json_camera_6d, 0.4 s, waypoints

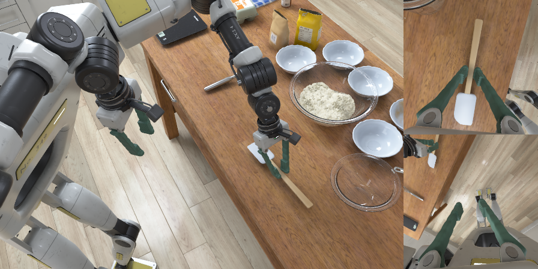R -137 10 887, 17 52 84, -34 83 -44, 42. L 241 111 1207, 29 80 52, -84 47 -26, 15. Camera 1087, -9 -60 -79
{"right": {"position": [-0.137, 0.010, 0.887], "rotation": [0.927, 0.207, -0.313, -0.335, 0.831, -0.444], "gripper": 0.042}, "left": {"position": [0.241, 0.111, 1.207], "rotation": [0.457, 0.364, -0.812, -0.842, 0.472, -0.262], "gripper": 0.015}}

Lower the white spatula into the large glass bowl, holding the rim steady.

{"right": {"position": [-0.105, 0.057, 0.949], "rotation": [0.844, 0.286, -0.454, -0.326, 0.945, -0.009], "gripper": 0.042}, "left": {"position": [0.227, 0.070, 1.161], "rotation": [0.078, 0.484, -0.872, -0.990, 0.144, -0.008], "gripper": 0.000}}
